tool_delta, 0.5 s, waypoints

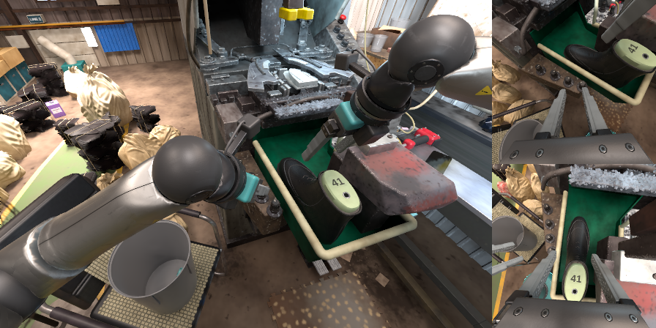R 160 273 337, -14 90 40, 94 0 33, 70. L 19 324 287, 34 75 56, 86 -1 -52, 31. Camera 1345, 0 68 74, 100 0 0

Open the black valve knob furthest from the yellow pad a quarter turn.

R497505500500500500500 L488525549506490494500
